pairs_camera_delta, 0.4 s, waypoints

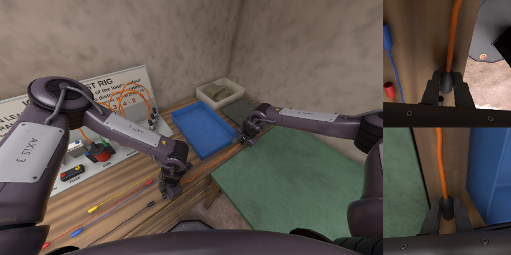R 299 85 750, 13 45 88, -56 -70 44, 19. L -104 292 569, -20 75 63, 56 62 -55, 19. Base. Head -3 48. Camera 645, 0 -66 -75

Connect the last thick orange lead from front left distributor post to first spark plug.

R: position x=-13 y=-7 z=-36 rotation rx=-15.0 ry=-19.4 rz=+14.7 grip=-19 | L: position x=+24 y=-26 z=-18 rotation rx=+16.8 ry=+16.9 rz=-16.2 grip=-19 | base forward=+0 left=+0 turn_left=+0.0
